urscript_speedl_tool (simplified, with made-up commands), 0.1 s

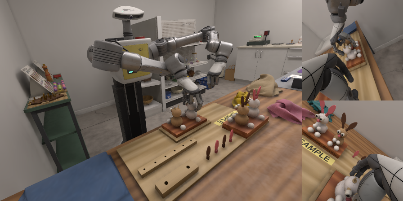R 176 328 660, -3 100 4, 53 5 -85, 67, tips 12 9 134, 26 91 135, 7 92 135, -11 44 70. L 337 296 810, 0 100 0, 66 0 75, 9, tips 17 -33 122, 18 -69 123, 7 -47 80, -11 -43 71. Base. Camera 441, -4 39 92, 100 9 0

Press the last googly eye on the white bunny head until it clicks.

right: speedl(in_tool([-0.010, 0.000, -0.011, 0.09, -0.01, -0.17]), a=5)
right: rq_move(92)
right: set_thumb([0.000, 0.000, 0.000])
right: set_index([0.000, 0.000, 0.000])
right: set_middle([0.000, 0.000, 0.000])
right: set_ring([0.000, 0.000, 0.000])
left: speedl(in_tool([0.000, 0.000, 0.000, 0.00, 0.00, 0.00]), a=5)
left: rq_move(233)
left: set_thumb([0.000, 0.000, 0.000])
left: set_index([0.000, 0.000, 0.000])
left: set_middle([0.000, 0.000, 0.000])
left: set_ring([0.000, 0.000, 0.000])
set_base([0.000, 0.000, 0.00])
